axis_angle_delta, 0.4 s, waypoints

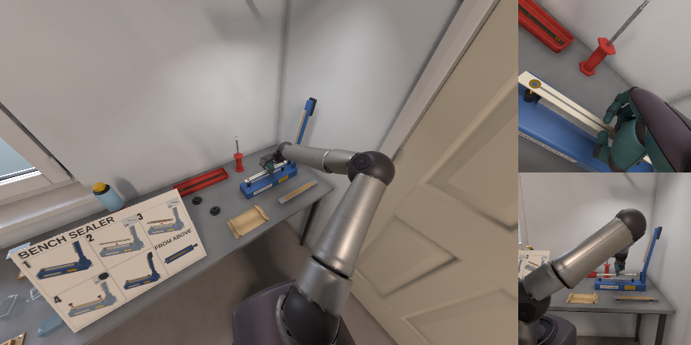R 675 -118 836, 4 -4 -100, 96 28 3, 5, tips 18 32 106, 18 60 108, 7 44 67, -10 41 59, -21 40 54. Base. Camera 22 128 1461, 71 -22 -67, -29 -96 0

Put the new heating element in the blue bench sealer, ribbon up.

position: -0.1 0.0 -0.9; rotation: -0.93 0.36 0.00 0.7; gripper: 0.0; thumb: 0.0 0.2 -0.2; index: 0.1 -0.5 -0.3; middle: 0.0 0.0 0.0; ring: 0.0 0.0 0.0; little: 0.1 0.0 0.1
base: 0.0 0.0 0.0
